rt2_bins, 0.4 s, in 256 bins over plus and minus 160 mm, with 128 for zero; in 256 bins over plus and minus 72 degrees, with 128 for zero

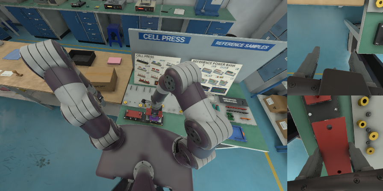R 302 -22 930, 1 0 -100, 100 -1 1, 56. L 281 393 992, 1 0 -100, -16 -99 -1, 67. Base. Camera 9 13 1640, 52 9 -85, 16 -99 0

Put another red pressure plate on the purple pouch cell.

0 116 124 122 128 128 128 121 128 128 128 128 128 128 75 128 128 128
